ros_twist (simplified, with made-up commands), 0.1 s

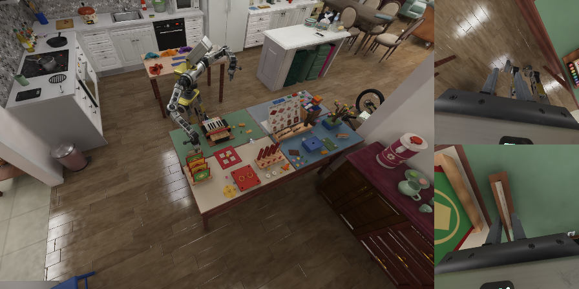R 393 -595 74, 0 0 -100, -77 64 0, 21. L 350 270 282, 0 1 -100, 1 -100 -1, 34. Base. Camera 935 -1360 1407, -24 55 -80, 90 44 3

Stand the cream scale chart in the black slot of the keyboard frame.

right_twist: {linear: {x: 0.001, y: 0.002, z: -0.036}, angular: {x: 0.00, y: 0.00, z: 0.00}}
right_gripper: {position: 0.021}
left_twist: {linear: {x: 0.000, y: 0.000, z: 0.000}, angular: {x: 0.00, y: 0.00, z: 0.00}}
left_gripper: {position: 0.034}
cmd_vel: {linear: {x: 0.000, y: 0.000}, angular: {z: 0.00}}
